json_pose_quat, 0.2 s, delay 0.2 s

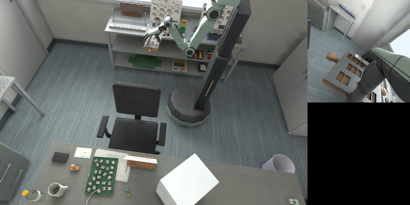R 539 41 334, 0 0 -100, 100 0 0, 115, tips 19 -20 143, 27 132 145, 6 131 148, -16 131 143. Base. Camera 268 1454 1500, 8 -54 -84, -97 -22 5
{"arm": {"position": [0.539, 0.041, 0.334], "rotation": [0.002, 0.709, 0.706, -0.001], "gripper": 0.115, "thumb": [0.019, -0.020, 0.143], "index": [0.027, 0.132, 0.145], "middle": [0.006, 0.131, 0.148], "ring": [-0.016, 0.131, 0.143]}, "base": [0.000, 0.000, 0.000]}

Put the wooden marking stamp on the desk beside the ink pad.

{"arm": {"position": [0.539, 0.041, 0.337], "thumb": [0.016, 0.001, 0.148], "index": [0.026, 0.114, 0.150], "middle": [0.007, 0.115, 0.150], "ring": [-0.016, 0.124, 0.145]}, "base": [0.114, 0.000, 0.001]}
